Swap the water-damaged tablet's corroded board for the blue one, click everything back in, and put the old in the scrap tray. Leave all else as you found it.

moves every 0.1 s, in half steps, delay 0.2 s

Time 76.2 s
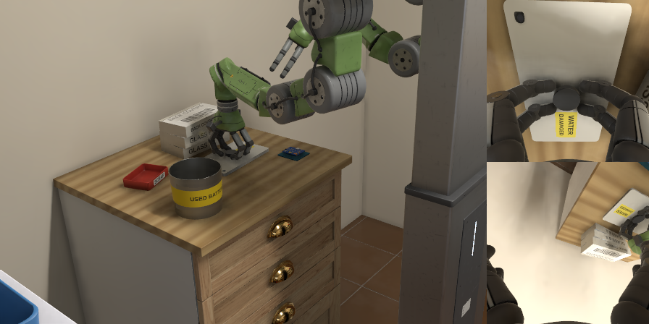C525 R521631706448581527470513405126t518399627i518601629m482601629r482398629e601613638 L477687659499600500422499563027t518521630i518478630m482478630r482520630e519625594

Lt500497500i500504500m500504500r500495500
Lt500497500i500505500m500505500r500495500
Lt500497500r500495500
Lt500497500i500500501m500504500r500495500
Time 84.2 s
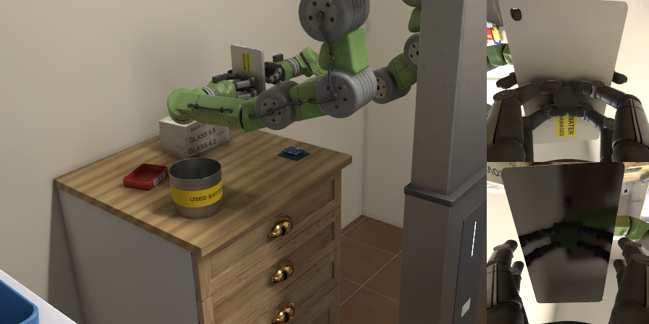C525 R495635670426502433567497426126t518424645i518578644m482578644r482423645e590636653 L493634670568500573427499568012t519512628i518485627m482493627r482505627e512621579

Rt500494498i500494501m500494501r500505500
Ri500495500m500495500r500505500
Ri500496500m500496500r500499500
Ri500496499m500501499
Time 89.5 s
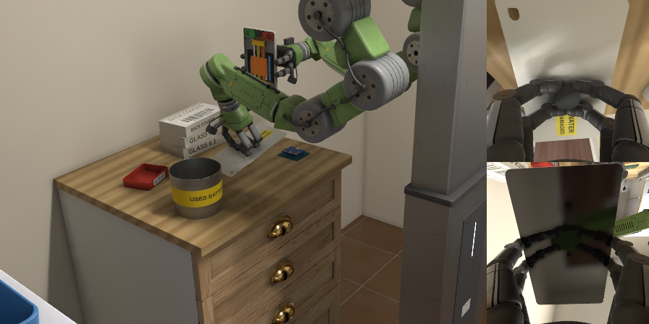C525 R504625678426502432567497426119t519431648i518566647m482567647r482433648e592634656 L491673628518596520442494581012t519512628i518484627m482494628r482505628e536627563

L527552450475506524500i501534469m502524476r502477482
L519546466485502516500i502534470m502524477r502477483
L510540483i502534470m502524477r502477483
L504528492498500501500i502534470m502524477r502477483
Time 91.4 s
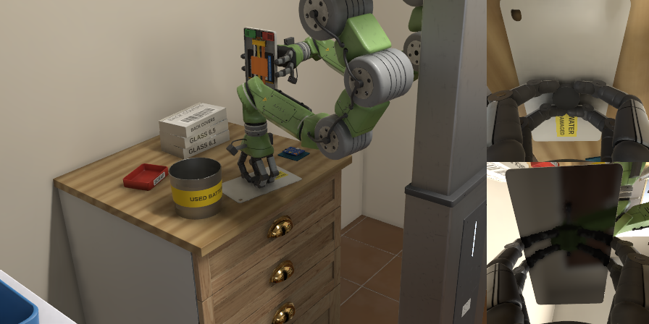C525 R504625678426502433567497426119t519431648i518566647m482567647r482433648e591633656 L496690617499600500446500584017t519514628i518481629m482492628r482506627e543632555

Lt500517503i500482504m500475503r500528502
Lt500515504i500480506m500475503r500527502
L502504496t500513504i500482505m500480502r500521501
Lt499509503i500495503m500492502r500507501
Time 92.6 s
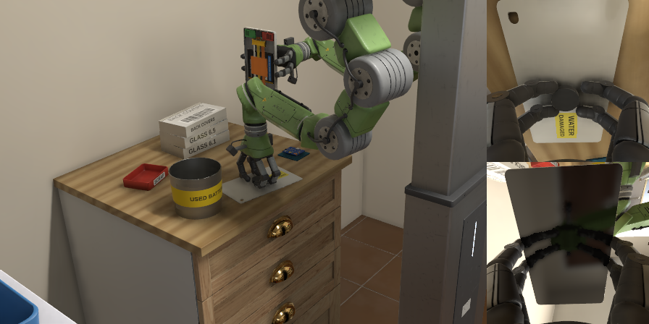C525 R503625678426502433567497426119t518431647i518566647m482567647r482433648e591634656 L496690616500600500446500584012t518515624i518487622m482490621r482511621e543632555

Lt500496502i500510500m500506502r500494502
Lt500499501i500505500m500502501r500498501
L500500497t500502501i500500501m500497502r500503502
L502488499t500503501i500498501m500495502r500504502
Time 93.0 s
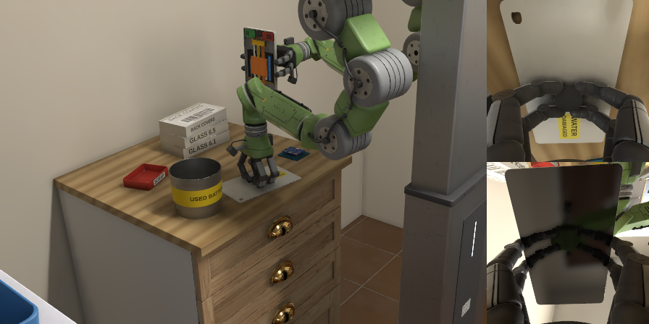C525 R504624678426502433567497426119t518431647i518566647m482567647r482433648e592633656 L496690616499600500446500584014t518516628i518486627m482489626r482512626e543632555

L502472499t500503502i500497502m500494503r500505502
L500460497t500503501i500497501m500494502r500504501
L502460496t500503501r500504501
L502474499t500499500i500499501m500498501r500502501
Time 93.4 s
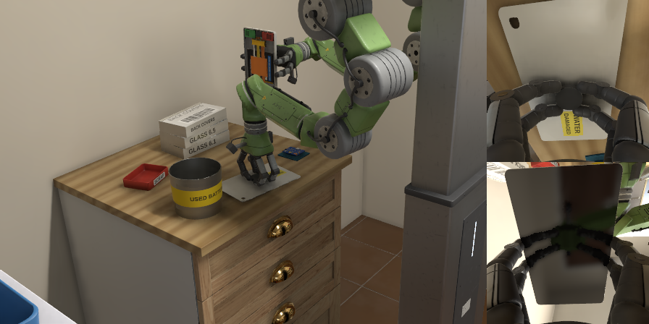C525 R503625678426502433567497426119t518431647i518566647m482567647r482433648e591634656 L496686617500600500446500584020t518520630i518483628m482484628r482516628e543630555

Rt500554499 Lt500503501i500494502m500494502r500506502
Lt500507501i500490502m500490502r500510502
L500500497m500491501r500509501
hold
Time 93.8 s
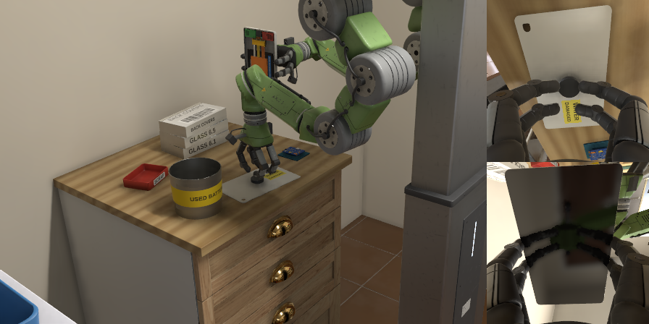C525 R504624678426502433567497426119t518431647i518566647m482567647r482433648e592633656 L496682616500600500446500584029t518523631i518478630m482478631r482522630e543629556

Lt500503501i500496501m500496501r500504501
Lt500516507i500484508m500484508r500516508
Lt500542509i500457511m500457511r500543511
Lt500561500i500439503m500440503r500560503
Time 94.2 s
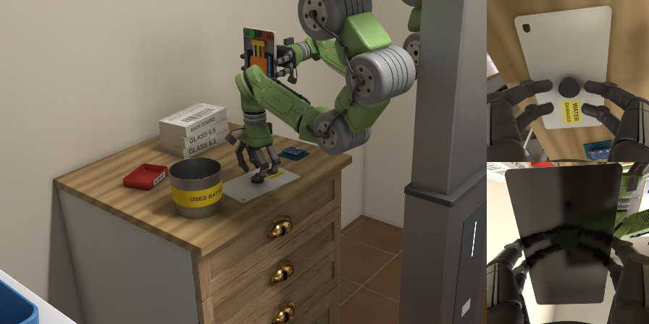C525 R503625678426502433567497426119t518431647i518566647m482567647r482433647e592633656 L496682616500600500446500584046t518531633i518470633m482469633r482531633e543629556

Lt500555491i500440490m500440490r500560490
Lt500534488m500462486
Lt500515491
hold
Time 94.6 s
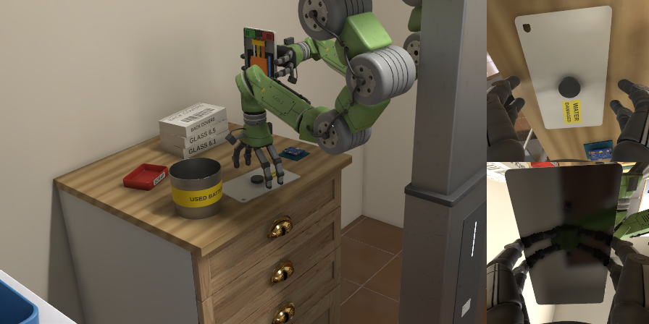C525 R504625678426502433567497426119t518431647i518566647m482567647r482433647e592633656 L496682616500600500446500584126t518592633i518408636m482408636r482592635e543629556

Lm500498498
L501494504505500496500t500496503i500504503m500504503r500495503
L500480520514498485500t500490508i500511506m500511506r500489506
L497468532522496476500t500488510i500512507m500513508r500488507
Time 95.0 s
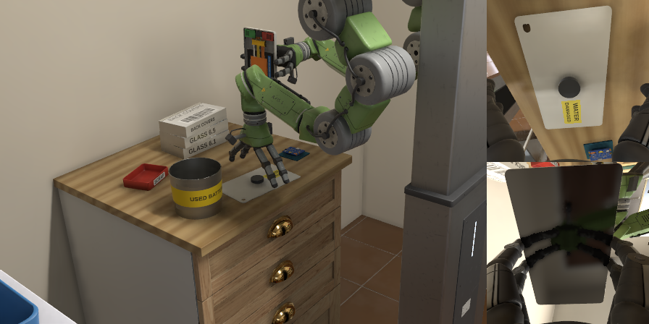C525 R504625678426502433567497426119t518431647i518566647m482567647r482433647e592633656 L496682617501600501446500584126t518600628i518399629m482399629r482601630e543629556

L496460541526496471500t500488510i500511507m500512508r500488508
L496456541526496471500t500489508i500511508m500511508r500488508
L496450541526494471500t500498501i500505503m500505503r500495503
L498448541526494471500t500483506i500529511m500528510r500472510
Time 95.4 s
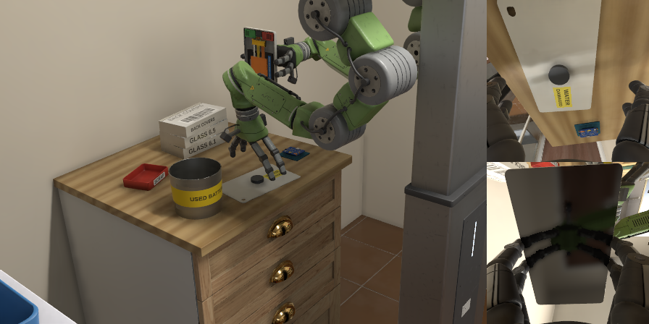C525 R504625678426502433567497426119t518431647i518566647m482567647r482433648e592633656 L496675624517597515443497582126t518587638i518411637m482411637r482589637e539626561

L498444541527496470500t500498501i500504502m500504502r500497502
L500442543526496468500i500501501m500501501r500500501
L500438543524496469500t500505500i500492498r500508498
L501436544524496469500t500500501i500498500m500497500r500502500
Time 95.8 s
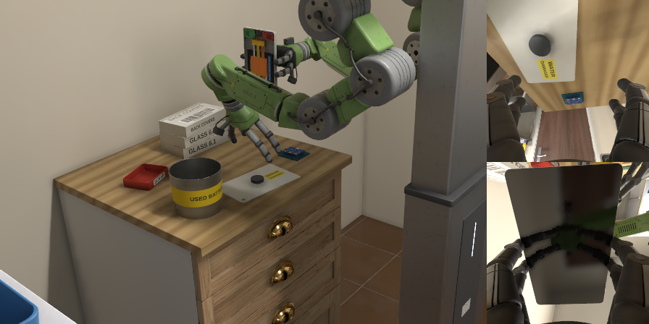C525 R504625678426502433567497426119t518431647i518566647m482567647r482433647e592634656 L496663635538585535439495579126t518579643i518424644m482424644r482576644e532621566

Re498498501 L499434546524496469500t500499501i500499500m500499500r500501500e464486522
L499434546524496469500e462494523
Rt500553499i500413477m500411476 L501432547524498469500e464492522
L502430546524498469500
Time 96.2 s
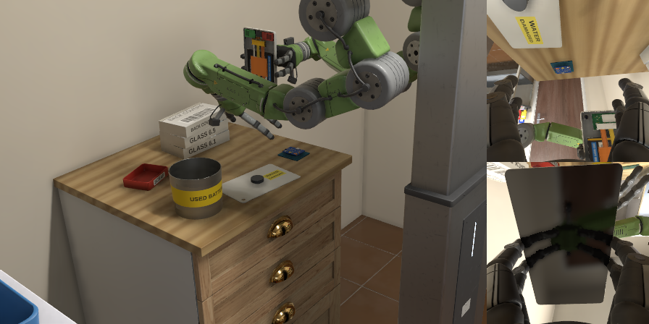C525 R503625678426502433567497426119t518431647i518566647m482567647r482433647e592633656 L496649645554568549436496577126t518580643i518421644m482421644r482580644e525617570

L499428546524496469500
R503498498 L498430544524496469500
L498428544523498468500
L495428544525498466500
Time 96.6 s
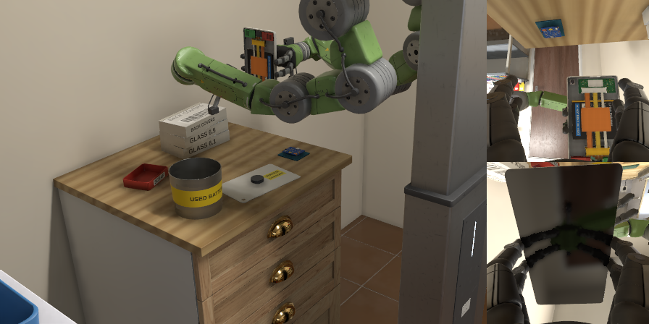C525 R504625678426502433567497426119t518431647i518566647m482567647r482432647e592633656 L496634655566546560434498575126t518580643i518421643m482421643r482580644e518615575

L494428542523498468500
L492426539524498469500
L489426538524498469500
L490436530521498472500
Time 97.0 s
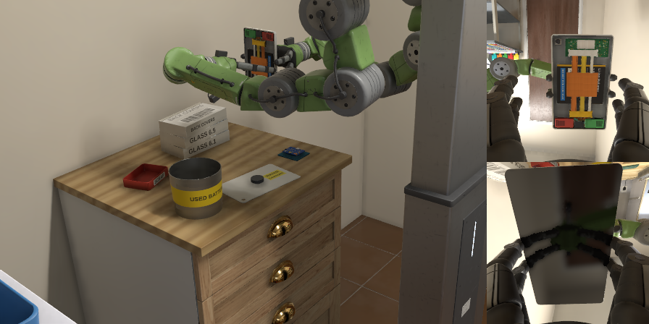C525 R504625678426502433567497426119t518431647i518566647m482567647r482432647e592633656 L495620664573523565433501574126t518580643i518421643m482421643r482580644e512613579

L495464516
hold
hold
hold
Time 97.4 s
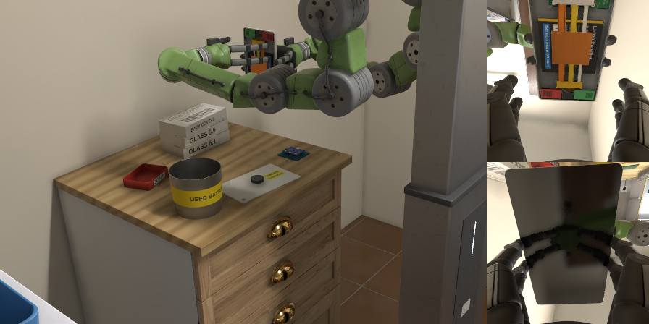C525 R504625678426502433567497426119t518431647i518566647m482567647r482432647e592633656 L493610669574504567433502574126t518580643i518421643m482421643r482580644e509612582

hold
L524500515
L543502530503500500500
L543500530
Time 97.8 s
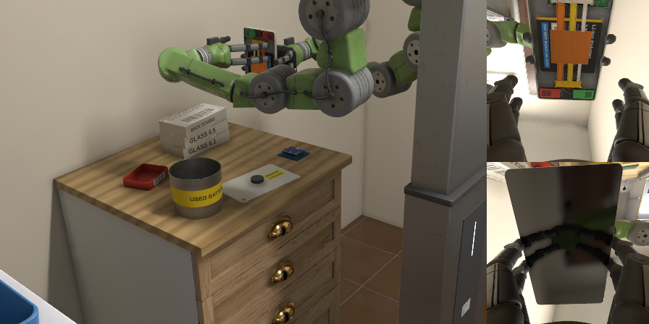C525 R504625678426502433567497426119t518431647i518566647m482567647r482432647e592633656 L493610669574504567433502574126t518580643i518421643m482421643r482580644e510613582

L529500518
L518500511
L514500509
hold
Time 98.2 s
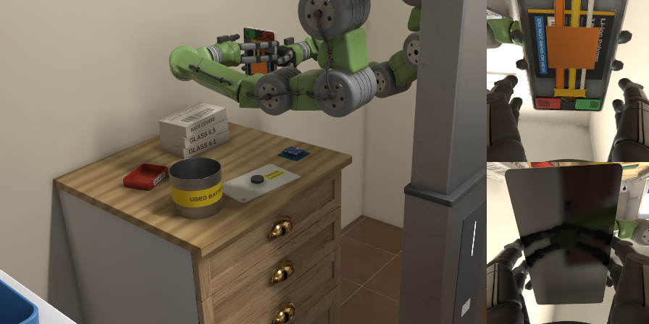C525 R504625678426502432567497426119t518431647i518566647m482567647r482432647e592633656 L501610675574503567433501574126t518580643i518420643m482421643r482580644e513614583

hold
hold
hold
hold
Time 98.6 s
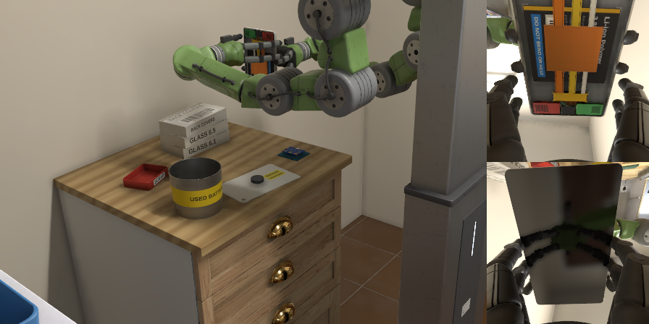C525 R504625678426502433567497426119t518431647i518566647m482567647r482432647e592633656 L502610676574503567433501574126t518580643i518420643m482421643r482580644e513614583

L502496496
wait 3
Lt500494503i500505503m500505503r500494503
Rt500552500m500410476r500585482
Li500505503
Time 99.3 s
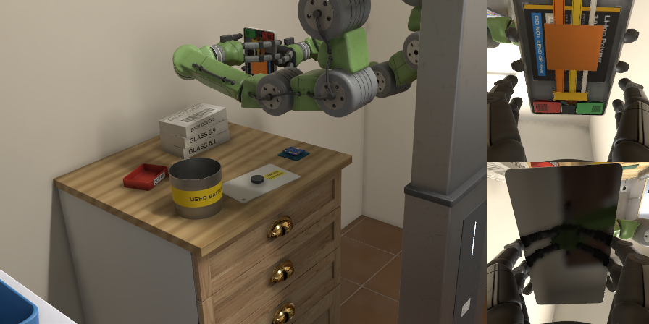C525 R504625678426502433567497426119t518431647i518566647m482567647r482432647e592633656 L502610676574503567433501574126t518579644i518421644m482421644r482579644e513614583

Li500506501m500505501r500495501
Lt500499501i500506501m500506501r500496501
Lt500498500i500505500r500494500
Lt500497500i500505500m500505500r500497500
Lt500496500i500504500m500504500r500500501
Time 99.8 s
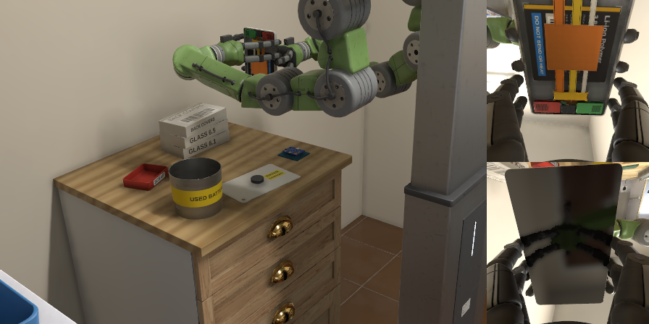C525 R504625678426502432567497426119t519431647i518566647m482567647r482432647e592633656 L502610676574503567433501574126t518573647i518431647m482430647r482571646e513614583

Lt500495500i500499500m500501500r500501501
Lt500490503i500515503m500514503r500482504
Lt500468505i500549501m500548502r500448502
Lt500446501i500577487m500577488r500421488
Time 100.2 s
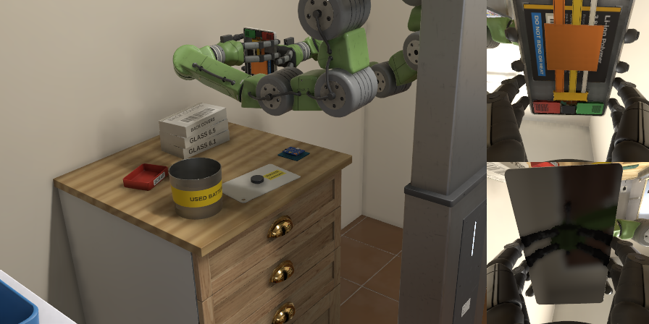C525 R504625678426502432567497426119t519431647i518566647m482567647r482432647e592633656 L502610676574503567433501574121t518570647i518432647m482432647r482570647e513614583

Lt500440497i500584480m500585480r500414481
Lr500415481
hold
hold
Li500584479
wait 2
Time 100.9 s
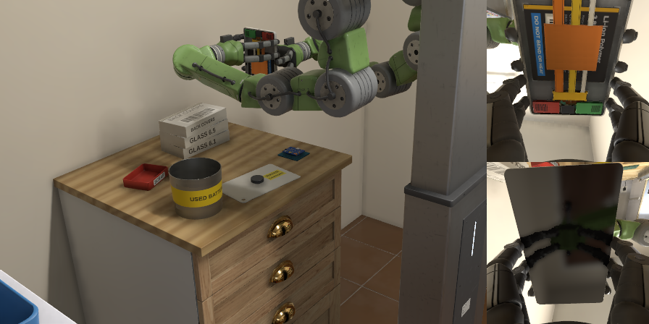C525 R504625678426502433567498426119t519431647i518566647m482567647r482432647e592633656 L502610676574504567433501574118t518568648i518434647m482434647r482568647e513614583

Rt500526504i500451500m500450500r500546502
Rt500501500i500500501m500500501r500500501
Rt500499500i500501500m500501500r500499500
Rt500499500i500502500m500501500r500499500
Rt500498500i500501500m500501500r500499500
Ri500501501m500501501r500498501
Rt500492497i500508498m500508497r500491496
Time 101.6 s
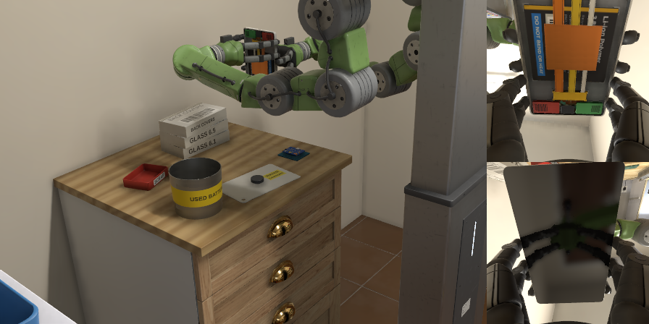C525 R504624678426502433567498426126t519428647i518570647m482571647r482429647e592633656 L502610676574503567433501574118t518568648i518434647m482433647r482568647e513614583

Rt500492496i500511496m500511495r500490495
Rt500494497i500508496m500508496r500494496
Ri500504498m500504499
hold
Rm500499500
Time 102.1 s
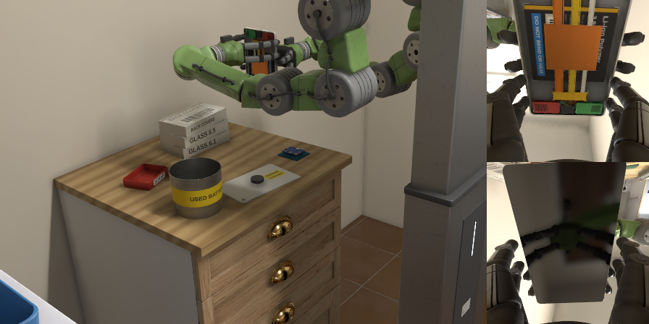C525 R504624678426502433567497426126t519420643i518580643m482581643r482421643e592633656 L502610676574503567433501574118t518568648i518434647m482433647r482568647e513614583

hold
hold
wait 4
R526504521502500499500 L486506481496500505500
R547510539506500495500 L471514464490500513500m500585479e487486492
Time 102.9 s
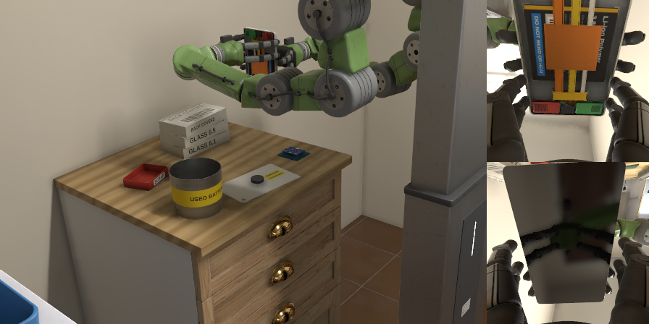C525 R504624678426502433567497426126t519420643i518580643m482580643r482421643e592633656 L502610676574503567433501574118t518568648i518434647m482433647r482568647e513614583

R537528530515500486500e505496516 L476530468483500520500e491484494
R512544503520500477500 L490542480478500527500
R496556488526500471500 L499552486474500529500
R491554484528500471500 L496546485476500531500
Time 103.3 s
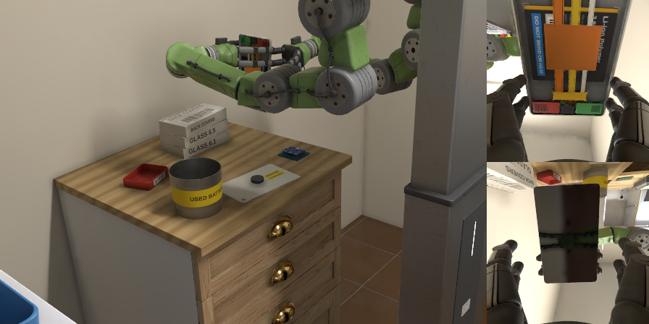C525 R510632683427517434567497426126t519420643i518580643m482580643r482421643e593633658 L497619671572524565433501574118t518568648i518434647m482433647r482568647e512612582

R492556483528500471500 L495550484474500529500
R494552485527500470500 L494552482474500529500
R495550486527502470500 L493554480474502529500
R495548486528502471500 L490554480474502529500
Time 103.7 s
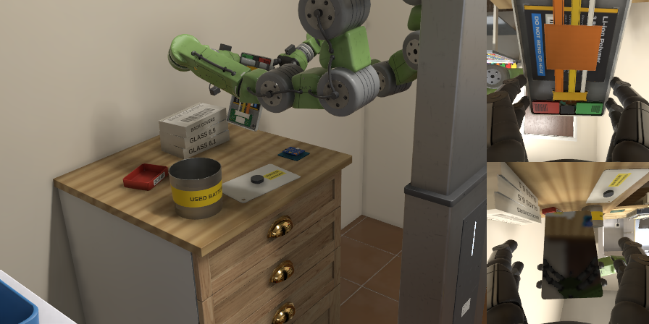C525 R508644681434545440567498425126t519420643i518580643m482580643r482421643e592633656 L496630667564549559433500574118t518568648i518434647m482433647r482568647e514612582

R495546484527500472500 L490556480476500531500
R494542482526500471500 L490558480474500532500
R493538480527500470500 L490560480473502530500
R493534480528500471500 L488560481474502529500
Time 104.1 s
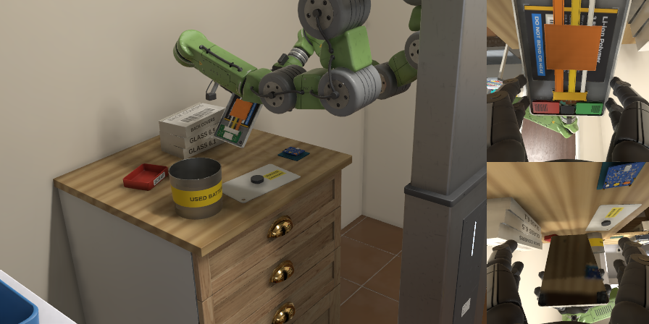C525 R507654678443565449566498425126t519420643i518580643m482580643r482421643e590633653 L493642664553569549433499574118t518568648i518434647m482433647r482568647e516613582

R492530479528502471500 L490560483474500529500
R490526477527502472500 L491560484473500530500
R489520476527500472500 L491560484474502532500
R488516474527500472500 L491560484474502532500
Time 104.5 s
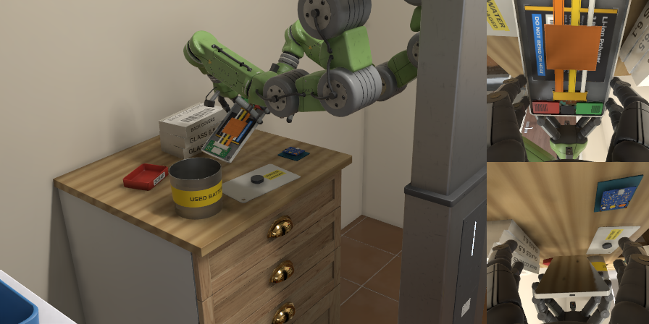C525 R505662674461585466565499424126t519420643i518580643m482580643r482421643e587633650 L490657660535588532434499575118t518568648i518434647m482433647r482568647e518616583

R488510474527500470500 L492560486474500529500
R489506476525500474500 L493556488474500529500
R494502485517500482500 L493554488473502530500
L493550488474502529500
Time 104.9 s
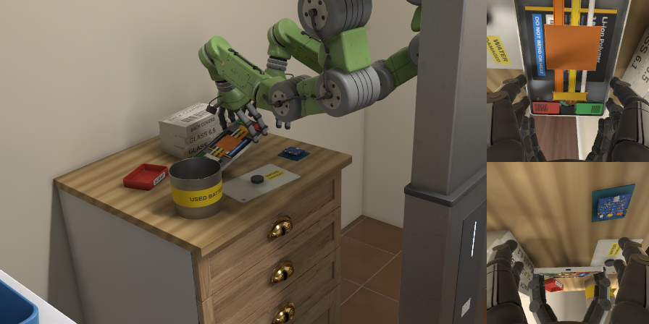C525 R503664670477595481565500424126t519420643i518580643m482580643r482421643e581631647 L487669657519597517435500576118t518568648i518434647m482433647r482568647e521621585

R503498498 L496546491479500526500
L500542493484500519500
L501538494491500512500
L500534497
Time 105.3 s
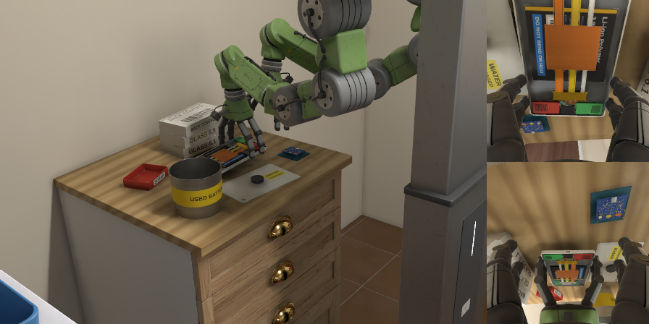C525 R503664670480597484565500424126t519420643i518580643m482580643r482421643e580630646 L485681655501600501436500577118t518568648i518434647m482433647r482568647e523624588

L500524497
L500512497
L503506498
L504506499
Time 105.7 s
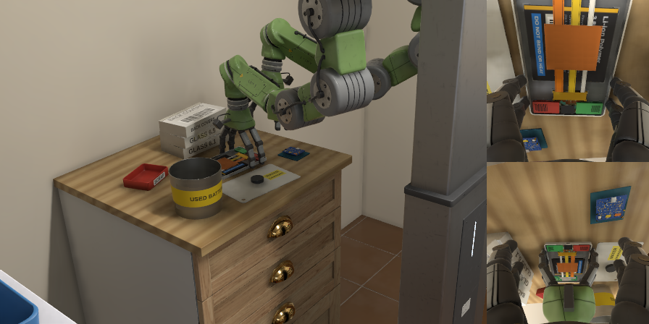C525 R503664670480597483565500424126t519420643i518580643m482580643r482421643e580630647 L485685655500600500435500576118t518568648i518434647m482433647r482568647e524626588

Lt501442497m500586479
hold
hold
hold
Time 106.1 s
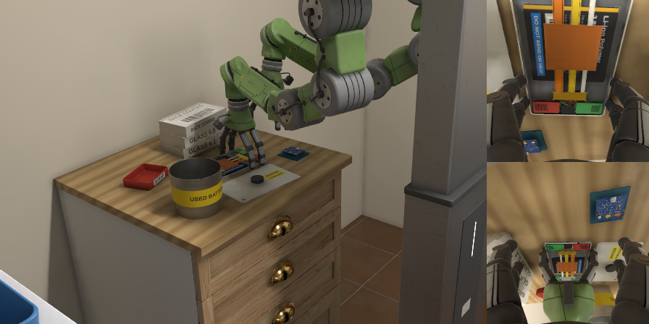C525 R503664670480597483565500424126t519420643i518580643m482580643r482421643e580630647 L485686655500600500436500577118t518568648i518434647m482433647r482568647e524626588

hold
R501500502
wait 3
Lt500470503i500547500m500548500r500454501
Lt500499500i500500501m500500501r500500499
Lt500501500i500499500m500499500r500501500
Lt500501500i500498500m500498500r500501500
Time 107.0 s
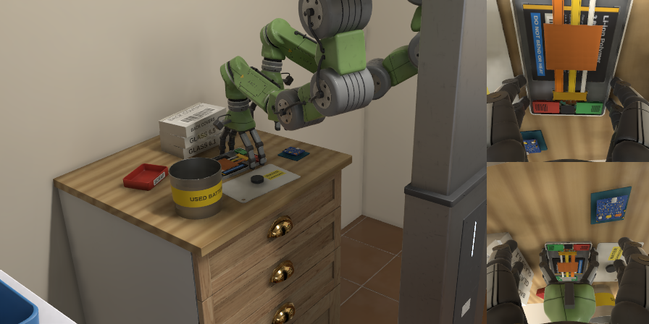C525 R503665670480597483565500424126t519420643i518580643m482580643r482421643e580630647 L485686655500600500436500577120t518569647i518433647m482433647r482569647e524626588

Lt500501500i500499500m500499500r500501501
Lt500502501i500498501m500498501r500501501
Lt500508498i500492498m500492498r500508497
L500502497t500511495i500488495m500487495r500513493
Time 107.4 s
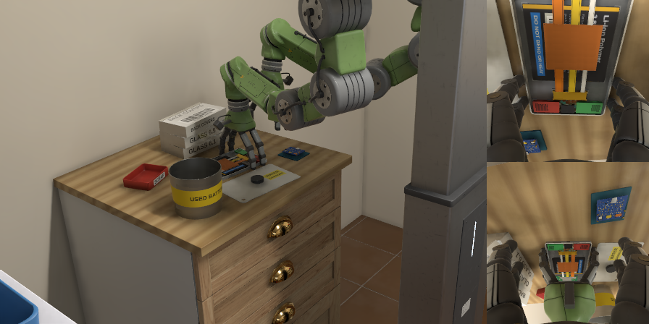C525 R503665670480597483565500424126t519420643i518580643m482580643r482421643e580630647 L485686655500600500435500576126t518572647i518429647m482429647r482572647e524627588

Lt500510494i500488494m500487494r500513493
Lt500504497i500490495m500490495r500505497
Lt500499500i500497498m500499499r500499501
Li500502501m500503501r500496502
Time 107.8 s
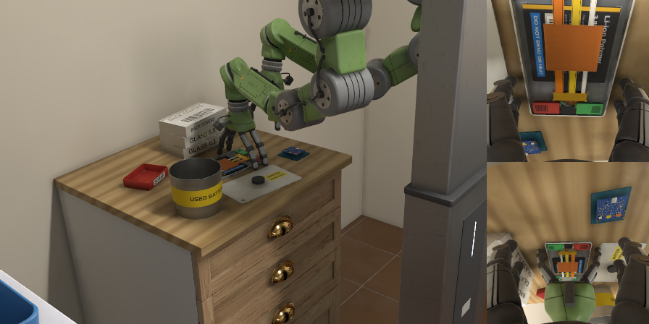C525 R503665670480597483565500424126t519420643i518580643m482580643r482421643e580630647 L485686655500600500435500576126t518583642i518417642m482416642r482584641e524627588

Lt500498501i500504502m500505502r500497502
hold
hold
hold
L502492499
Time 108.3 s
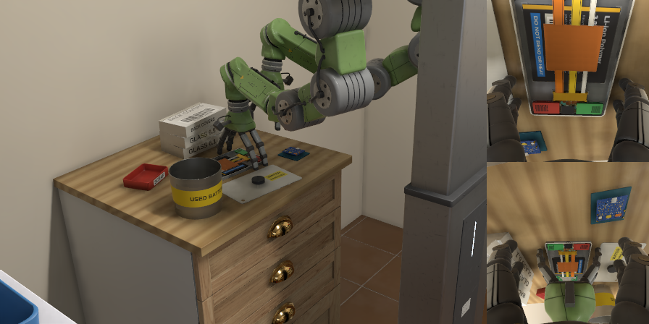C525 R503665670480597483565500424126t519420643i518580643m482580643r482421643e580630647 L485686655500600500435500576126t518580643i518420643m482420643r482580643e524627588

L502478499
L502468499
L502464499
L502464499
L502464499
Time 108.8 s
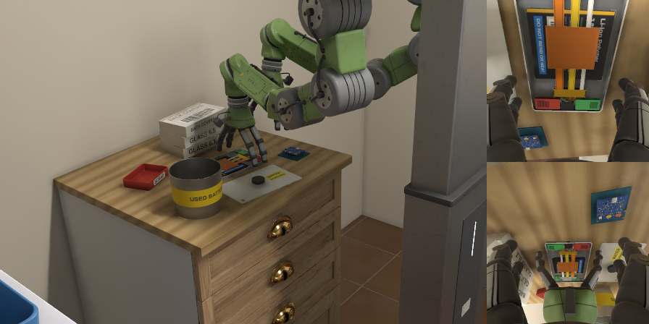C525 R503665670480597483565500424126t519420643i518580643m482580643r482421643e580630647 L485681655500600500435500576126t518580643i518420643m482420643r482580643e524625588

L502472499
L502486499
hold
hold
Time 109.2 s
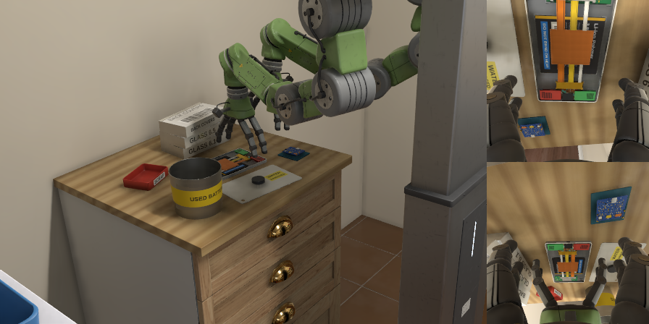C525 R503665670480597483565500424126t519420643i518580643m482580643r482421643e580630647 L485676655500600501435499576126t518580643i518420643m482420643r482580643e524623588

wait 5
Lt500498501i500502501m500502501r500498501
Lt500496502i500504502m500504502r500496502
Lt500495503i500505503m500505503r500495503
Lt500495503i500505503m500505503r500495503
Lt500497502m500503502r500497502
